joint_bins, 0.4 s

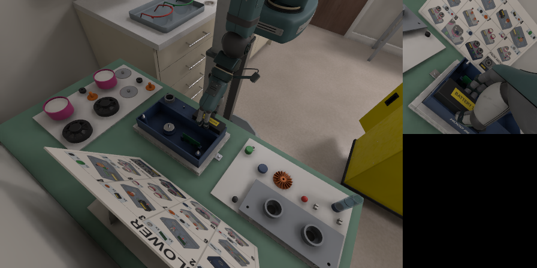R joints 92 40 134 -31 -1, 59 -432 78, -1 0 -100, -2 -100 0, 32, tips 15 22 124, 23 69 126, 6 69 125. Torso joints 738. Base. Camera 244 -793 563, -29 50 -81, 82 57 6

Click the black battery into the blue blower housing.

128 131 126 127 128 46 128 128 128 128 128 128 128 128 128 128 128 128 128
